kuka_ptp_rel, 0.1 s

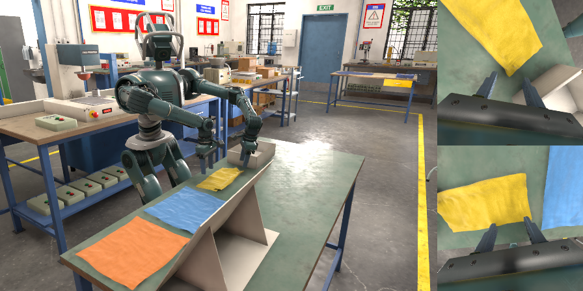R joints 99 38 -119 109 -94 64 -115, 432 -160 72, 6 1 -100, 9 -100 0, 57. L joints 83 4 -102 53 101 -84 -91, 520 23 63, -21 0 -98, -64 76 13, 54. Torso joints 401. Base. Camera 1121 -1183 621, -49 80 -33, 85 53 1

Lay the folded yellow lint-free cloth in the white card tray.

R: PTP_REL {A1 -0.20, A2 -1.19, A3 0.18, A4 0.28, A5 -0.47, A6 0.21, A7 2.06}
R: GRIP(59.9)
L: PTP_REL {A1 -0.14, A2 0.26, A3 0.47, A4 0.22, A5 -0.29, A6 -0.15, A7 -3.97}
L: GRIP(57.9)
